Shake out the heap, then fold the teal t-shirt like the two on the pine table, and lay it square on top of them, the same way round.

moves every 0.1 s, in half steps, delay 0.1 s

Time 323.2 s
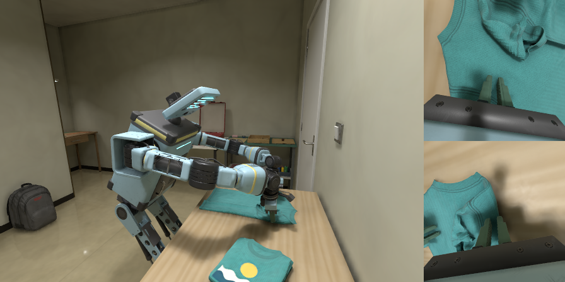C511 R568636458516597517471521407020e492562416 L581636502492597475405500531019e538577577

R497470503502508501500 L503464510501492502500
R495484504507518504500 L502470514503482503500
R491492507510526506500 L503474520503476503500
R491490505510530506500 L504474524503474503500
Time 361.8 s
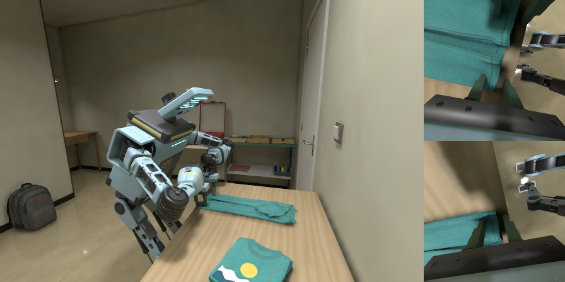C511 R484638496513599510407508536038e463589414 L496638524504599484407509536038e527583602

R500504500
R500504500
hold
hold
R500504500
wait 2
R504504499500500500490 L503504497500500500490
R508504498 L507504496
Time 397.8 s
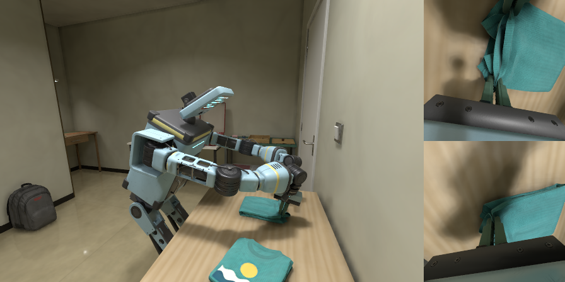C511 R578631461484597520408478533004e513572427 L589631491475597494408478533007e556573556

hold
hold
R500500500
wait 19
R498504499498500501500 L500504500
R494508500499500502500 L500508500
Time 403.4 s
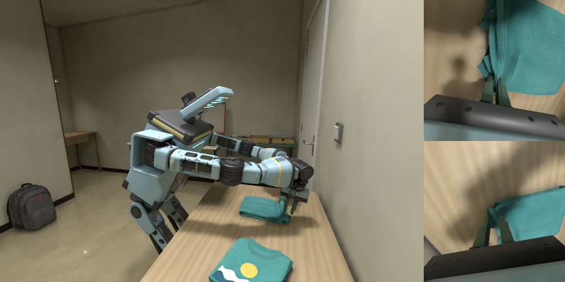C511 R584627457483598513408480533020e518567437 L589635491476597493408479533007e555575556

hold
R500500500500500500540
R496502501
R492506502
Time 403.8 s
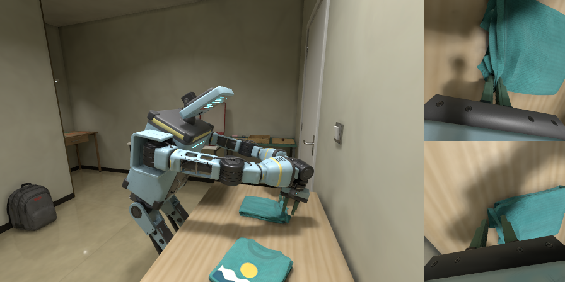C511 R584627457483598513408479533036e518567437 L589635491476597493408479533007e555575556

R490510501501498502500
R488512501499498504500
R490514501
R492516502501500502500
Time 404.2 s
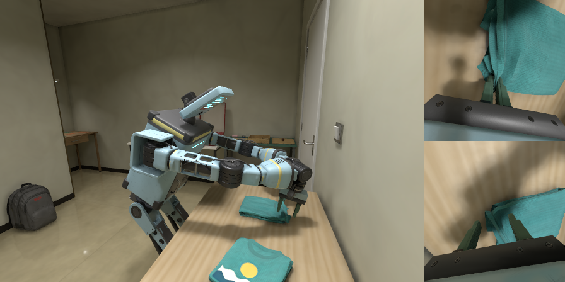C511 R582629457481597512408478533060e517568435 L589635491476597493408479533007e555575556

R496516501501500502500
R496518501
R498520501501500502500
R498520501
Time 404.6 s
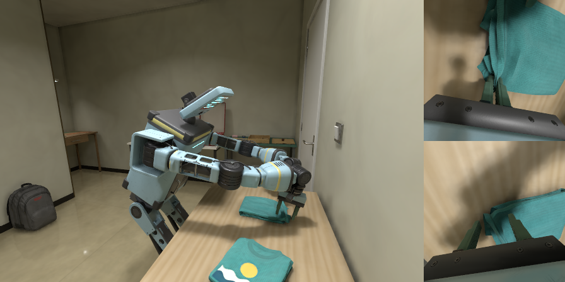C511 R581633458480597513408477533060e517570435 L589635491476597493408479533007e555575556

R500514500
R500510500498500501500
hold
hold
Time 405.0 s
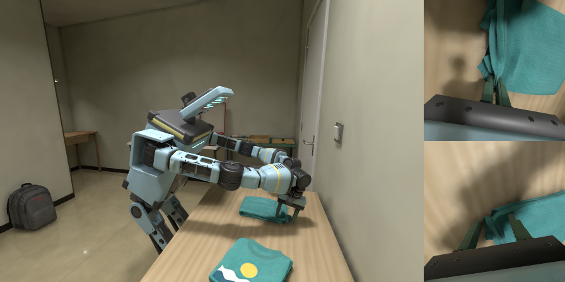C511 R581636458479597512409476533060e517571437 L589635491476597493408479533007e555575556

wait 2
R500502500
R500504500
R498506501
R498506501
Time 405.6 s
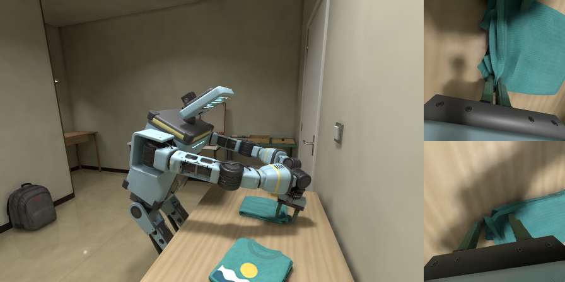C511 R581636458479597512409476533060e517572437 L589635491476597493408479533007e555575556

hold
R500504500
R499506502
R499506502
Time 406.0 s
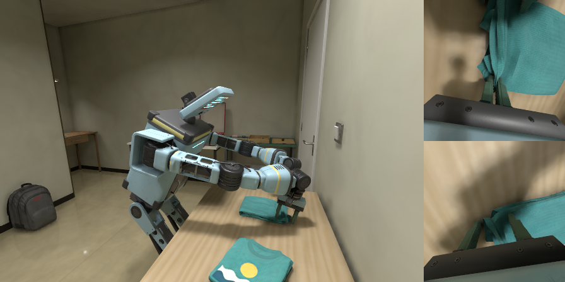C511 R580637458479597512409476533060e517572437 L589635491476597493408479533007e555575556

R500506500
hold
hold
R498506501
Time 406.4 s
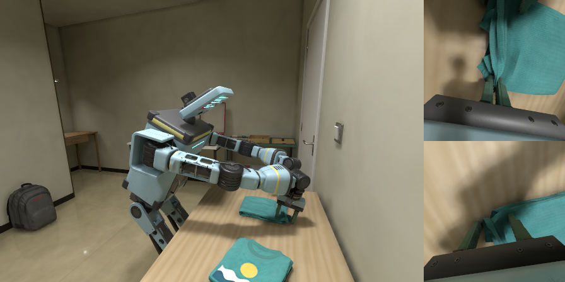C511 R580638458479597512409476533060e517572438 L589634491476597493408479533007e555575556

hold
hold
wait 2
R496506501501500502486
R490506503
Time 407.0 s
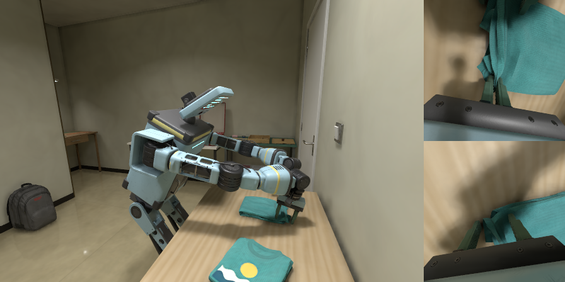C511 R580638458480597512408477533060e516573437 L589635491476597493408479533007e555575556

R487506504
hold
R494504502503500503500
hold
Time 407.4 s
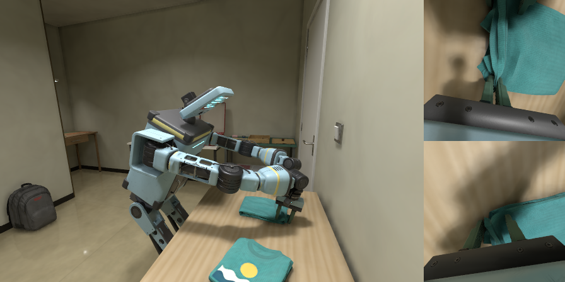C511 R579638458480597512409477533046e516573434 L589635491476597493408479533007e555575556

hold
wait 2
R495504504501500502490
R489504505501500504490
R489504505501500504490
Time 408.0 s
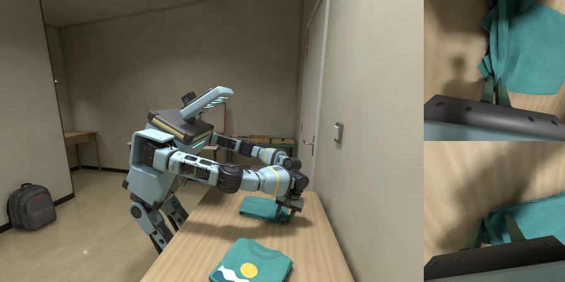C511 R578638458479597512409476533038e516573434 L589635491476597493408479533007e555575556

R494502502501500504496
hold
hold
hold
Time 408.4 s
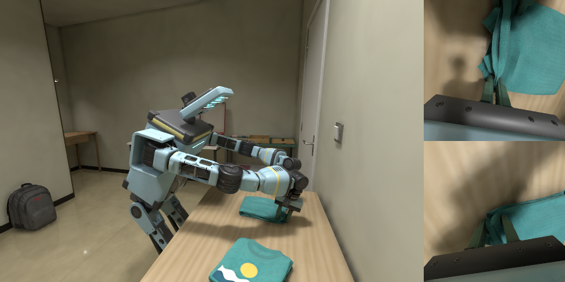C511 R577638459477596513409474533033e516574435 L589635491476597493408479533007e555575556

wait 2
R498500501501500502490
R494502502502500506500
R492502502504500507500
R492504502
R494504502
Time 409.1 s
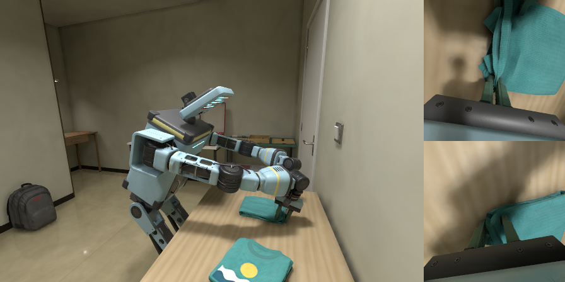C511 R577638459474596514410471532033e516573436 L589635491476597493408479533007e555575556

hold
hold
hold
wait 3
R500502500501500502490
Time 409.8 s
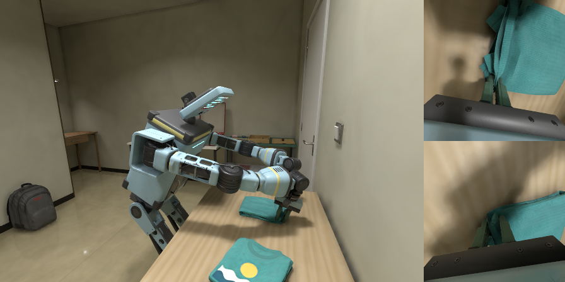C511 R576638459474595514410470532023e516574436 L589635491476597493408479533007e555575556

R496502501502500506490
R494502502503500512500 L500500500
R496502501503500510500
hold
